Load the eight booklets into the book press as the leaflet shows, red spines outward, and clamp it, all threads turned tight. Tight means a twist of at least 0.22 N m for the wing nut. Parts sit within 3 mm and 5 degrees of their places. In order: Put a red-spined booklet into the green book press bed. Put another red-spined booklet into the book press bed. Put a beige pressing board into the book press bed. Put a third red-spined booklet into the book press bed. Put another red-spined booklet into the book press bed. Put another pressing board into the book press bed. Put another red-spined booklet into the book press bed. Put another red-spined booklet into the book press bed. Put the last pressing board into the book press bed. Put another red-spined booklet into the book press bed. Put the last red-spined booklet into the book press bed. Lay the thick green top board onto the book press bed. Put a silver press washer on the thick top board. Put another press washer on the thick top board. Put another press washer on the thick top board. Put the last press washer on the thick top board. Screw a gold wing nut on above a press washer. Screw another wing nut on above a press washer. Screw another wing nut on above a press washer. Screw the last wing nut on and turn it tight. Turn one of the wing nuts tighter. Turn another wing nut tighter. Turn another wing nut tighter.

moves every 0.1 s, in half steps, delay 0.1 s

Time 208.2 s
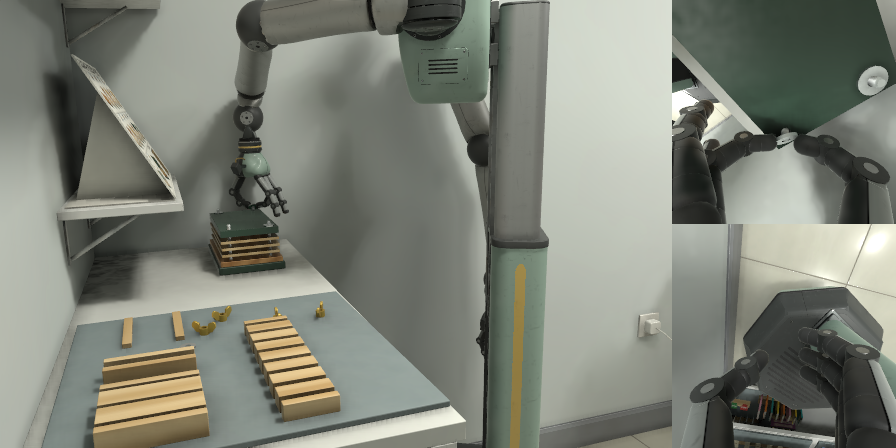C512 R609683633500600500556500417032t500475645i523523646m500524647r477523646e602538652 L445569626500600500407500538015t500518629i523422645m500486628r477422645e464465563

L500504497
L500500500
L502496501
L502494501
L502492501
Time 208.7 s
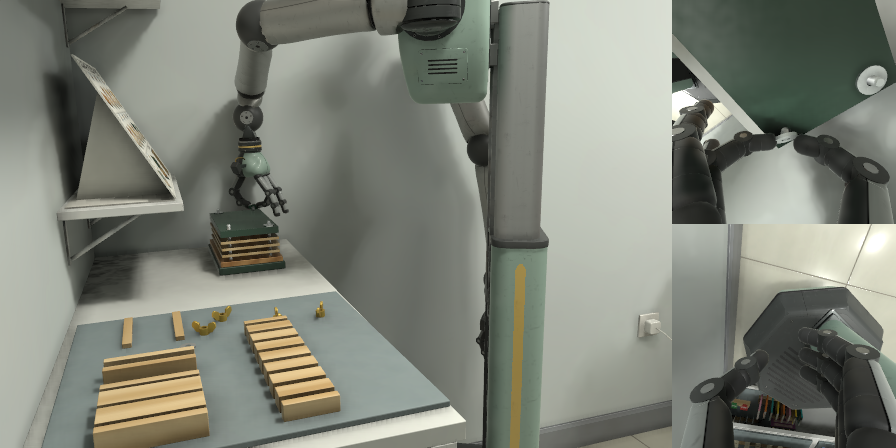C512 R609683633500600500556500417032t500475645i523523646m500524647r477523646e602538652 L445569626500600500407500538015t500518629i523422645m500486629r477422645e464464563

L502486501
L502482497
L502482487
L502484477
L505490462
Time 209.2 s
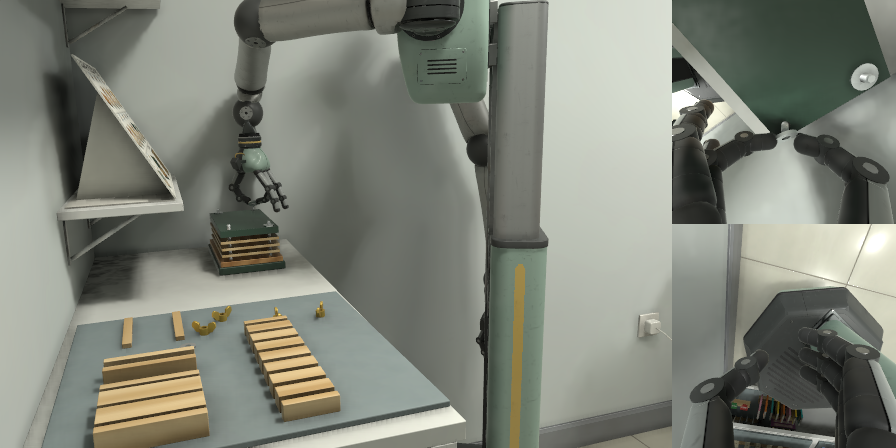C512 R609683633500600500556500417032t500475645i523523646m500524647r477523646e602538652 L445566626500600500407500538015t500518629i523422645m500486630r477422645e464462562

L508500454
L506510463
L506516477
hold
L502502497
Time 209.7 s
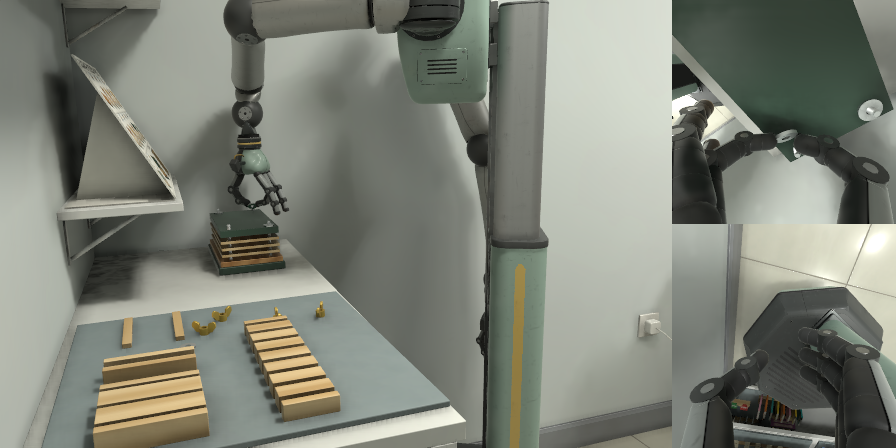C512 R609683633500600500556500417032t500475645i523523646m500524647r477523646e602538652 L446567617500600500407500538015t500518629i523422645m500486630r477422645e460462553

hold
hold
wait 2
L502498497
L503498495
hold
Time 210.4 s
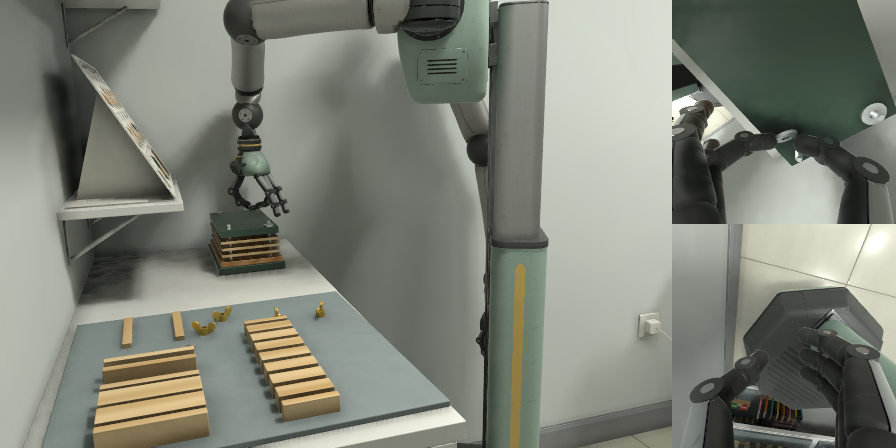C512 R609683633500600500556500417032t500475645i523523646m500524647r477523646e602538652 L446567617500600500407500538015t500518629i523422645m500486630r477422645e460462553

hold
L501504496
L501508496
L501508496
L503506495
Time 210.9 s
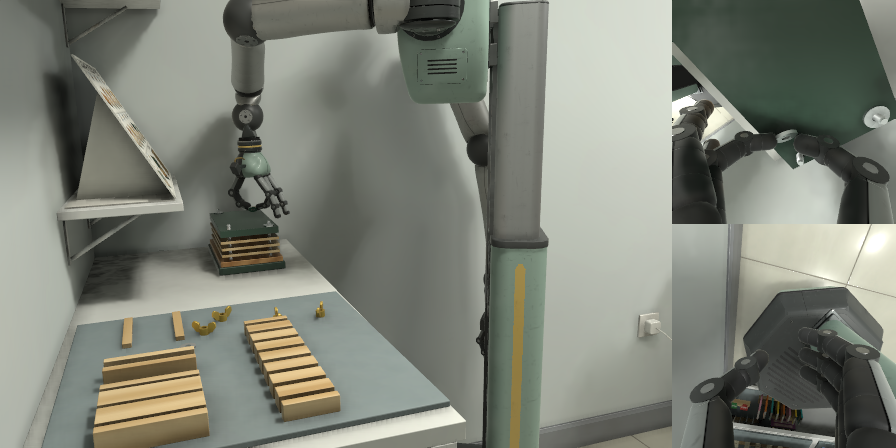C512 R609683633500600500556500417032t500475645i523523646m500524647r477523646e602538652 L446568616500600500407500538015t500519629i523422645m500486630r477422645e460463552

L505504493t500493496m500507498
L503504492t500496499m500505498
hold
Lt500498501m500505498
Lt500498501
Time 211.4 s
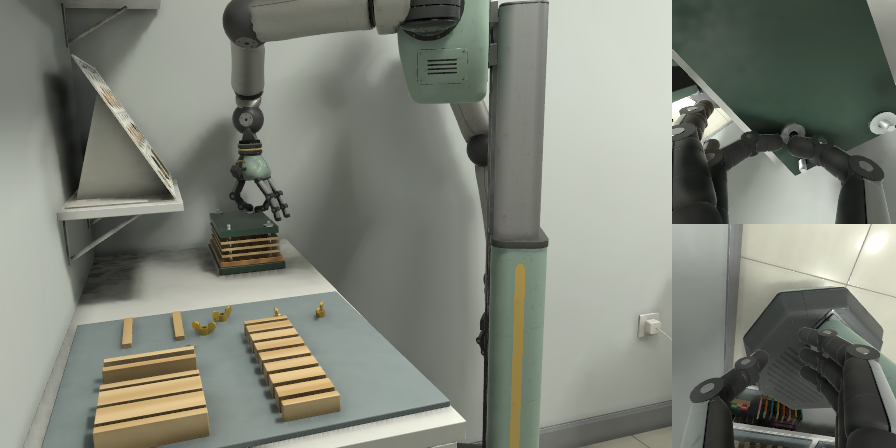C512 R609683633500600500556500417032t500475645i523523646m500524647r477523646e602538652 L446570615500600500407500538003t500512625i523422645m500492629r477422645e460464552

Lt500498501m500506497
L502500497t500497500m500507496
hold
Lt500498500m500506497
L501498498t500499500m500502499
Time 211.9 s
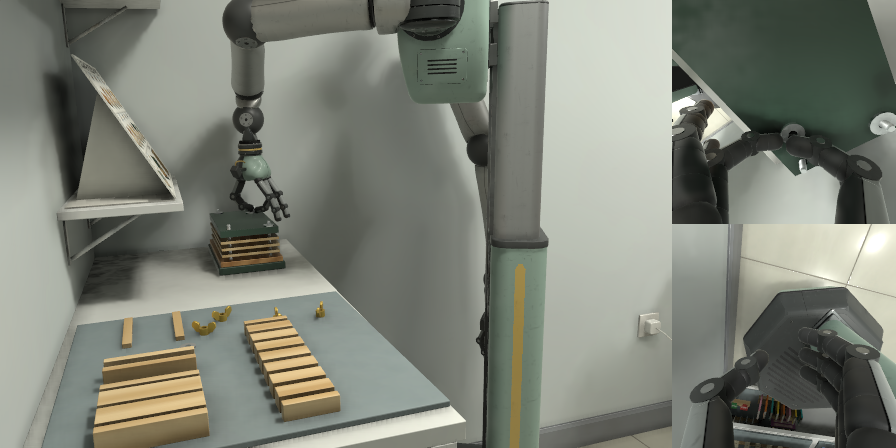C512 R609683633500600500556500417032t500475645i523523646m500524647r477523646e602538652 L446570615500600500407500538002t500511626i523422645m500492630r477422645e460464552

Lt500501500m500500499
L501496498m500499500
Lt500503500i500494497m500495500r500494497
Lt500507502i500488494m500492501r500486492
Lt500511503i500482490m500490501r500486492
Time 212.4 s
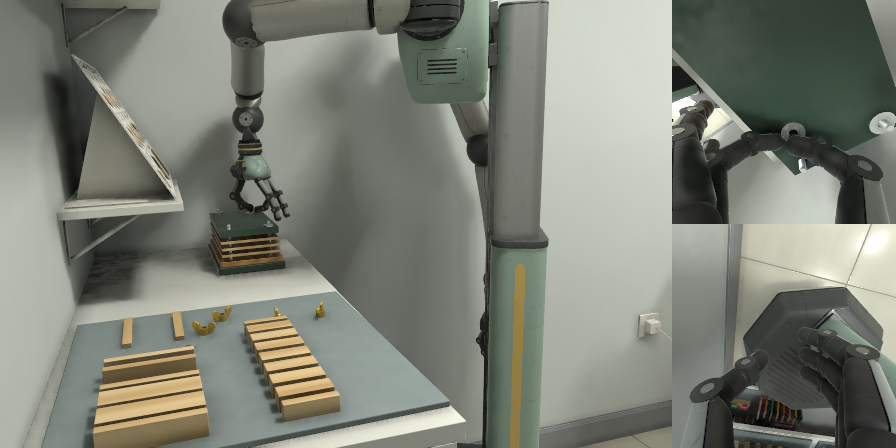C512 R609683633500600500556500417032t500475645i523523646m500524647r477523646e602538652 L446570615500600500407500538003t500512626i523421644m500491630r477421645e460464552

Lt500511503i500484490m500490501r500487491
Lt500507501i500488492m500493500r500488491
Lt500504501i500492494r500490492
Lt500503501i500495496
Lt500501501
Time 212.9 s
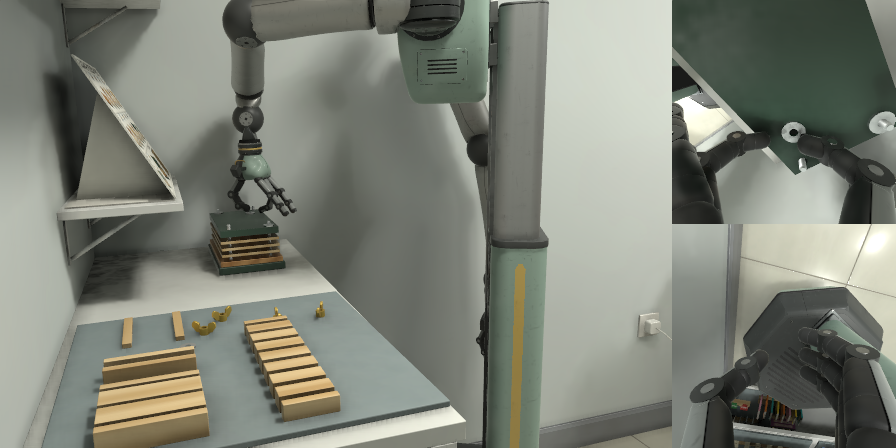C512 R609683633500600500556500417032t500475645i523523646m500524647r477523646e602538652 L446570615500600500407500538026t500522628i523400632m500479631r477401632e460464552

L500496497500494500500t500500501i500499499m500501500
L495490494500484500500r500499499
L490492493500478500500t500499500
L491502496500478500500
L495510497500484500500i500498498
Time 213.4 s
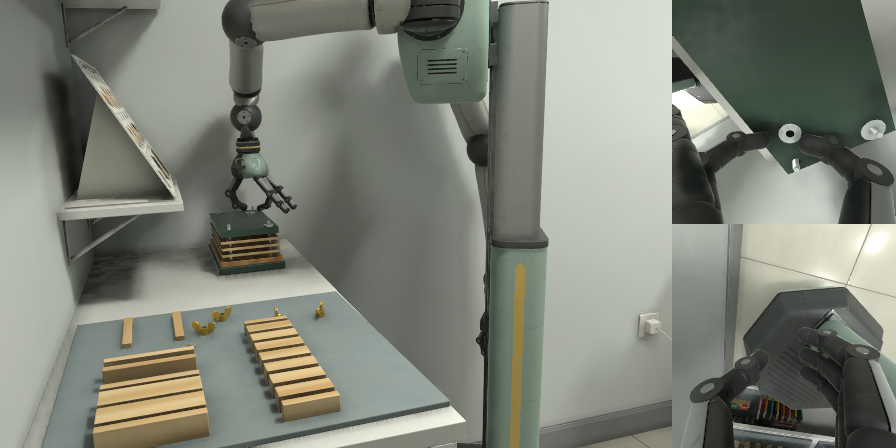C512 R609683633500600500556500417032t500475645i523523646m500524647r477523646e602538652 L445569615500600500404500528026t500523629i523399631m500479631r477398629e460464551

L500510497500492500500
L501506498
hold
hold
Lt500499500i500498498m500501500
Lt500496500m500505500
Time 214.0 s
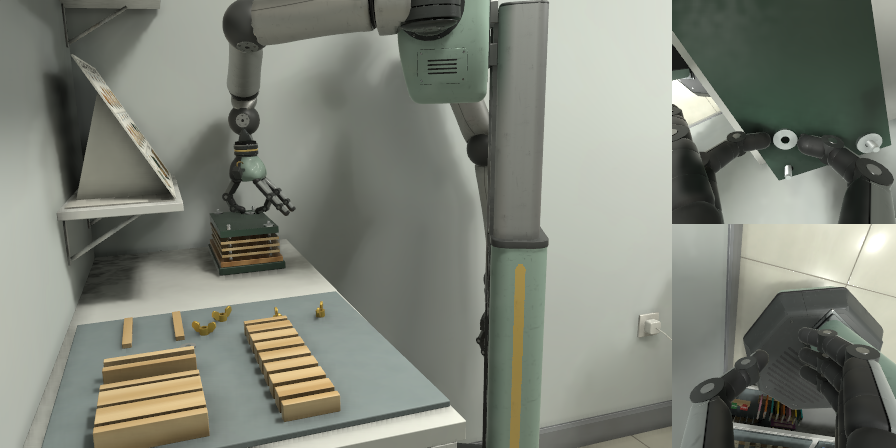C512 R609683633500600500556500417032t500475645i523523646m500524647r477523646e602538652 L444570614500600500402500520025t500522629i523399631m500479630r477398629e460466551

hold
Lt500496500m500505500
Lt500497500m500505500
Lt500502500m500500501
Lt500500499i500499499m500503498r500501501
Lt500498498i500501501m500505497r500503503
Lt500498499i500503502m500504498r500505504
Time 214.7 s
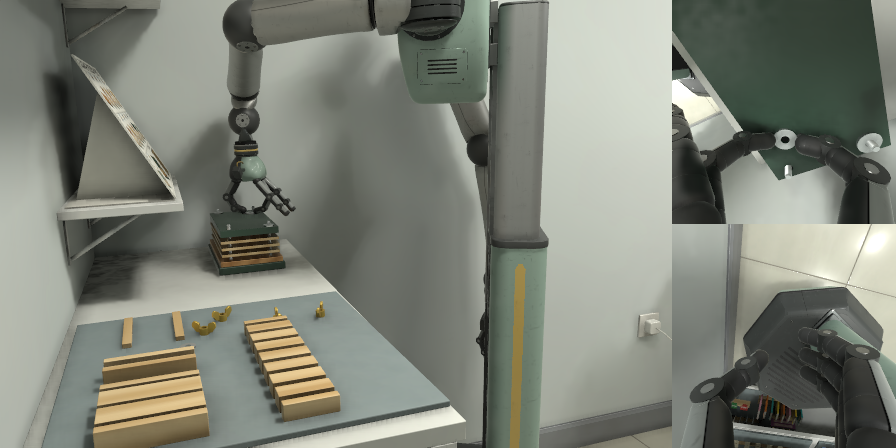C512 R609683633500600500556500417032t500475645i523523646m500524647r477523646e602538652 L444570614500600500402500521018t500520628i523400631m500485630r477398629e460466551

L501496498t500497499i500503502m500505498r500506505
L501492498t500496499i500504503m500506498r500506505
L501482498i500506505m500506498r500506505
L501472498t500495498i500507505m500507497r500507505
L502464504500504500500t500494498m500508497r500507504
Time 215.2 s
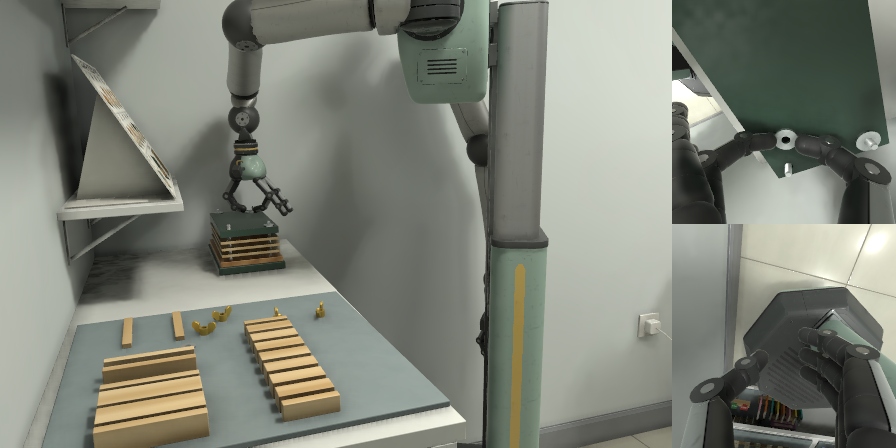C512 R609683633500600500556500417032t500475645i523523646m500524647r477523646e602538652 L444569615500600500402500521016t500519628i523405635m500486630r477405635e460465551

L504462512500508500500i500504503r500507504
L504470532500516500500i500505503m500508496r500507504
L505486545500522500500i500505503r500507504
L505494542500520500500i500502501r500507504
L503496527500512500500i500502501r500506503
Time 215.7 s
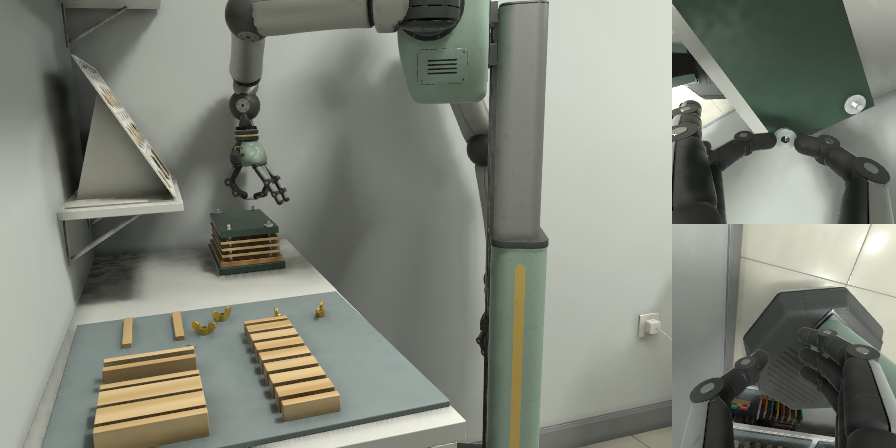C512 R609683633500600500556500417032t500475645i523523646m500524647r477523646e602538652 L444562621500600500405500532016t500519629i523414641m500485631r477416642e461460556

L502498511500506500500i500503501r500505502
hold
Li500503502
L502498497502500501500i500504502
hold
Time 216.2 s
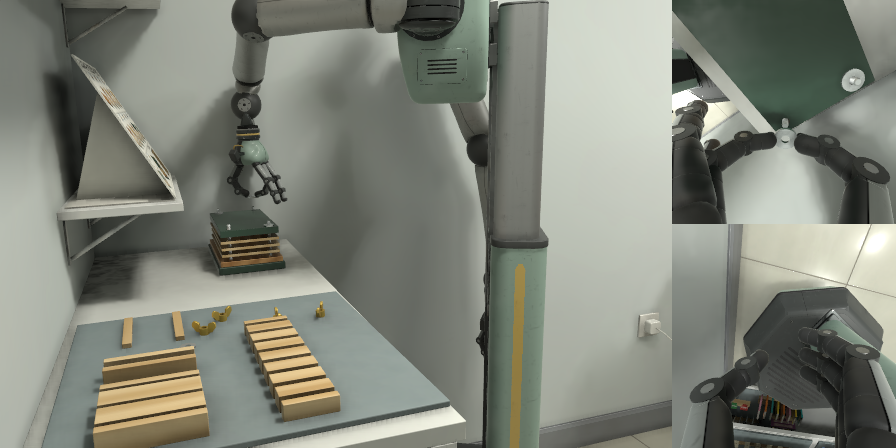C512 R609683633500600500556500417032t500475645i523523646m500524647r477523646e602538652 L444561625500600500407500537016t500519629i523417643m500485631r477423645e463460561

Li500501500
Li500501500
L500504497
L501510496i500502501
L502516497
